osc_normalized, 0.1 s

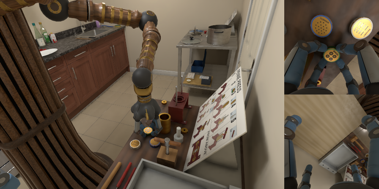R 550 -435 368, 0 0 -100, 0 100 0, 195, tips 0 -110 179, 109 0 179, 0 109 179, -109 0 179. L 534 162 17, 0 0 -100, -25 -97 0, 42, tips 0 31 177, 31 0 177, 0 -31 176, -31 0 177. Camera 809 -354 590, -41 74 -53, 90 43 -10

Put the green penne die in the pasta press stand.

[0.000, 0.000, 0.000, 0.000, 0.000, 0.000, -1.00, 0.000, 0.000, 0.000, 0.000, 0.000, 0.000, 0.000, 0.000, 0.000, 0.000, 0.000, 0.000, 0.004, 0.001, 0.001, 0.011, -0.001, 0.001, 0.73, 0.000, 0.000, 0.000, 0.000, 0.000, 0.000, 0.000, 0.000, 0.000, 0.000, 0.000, 0.000]
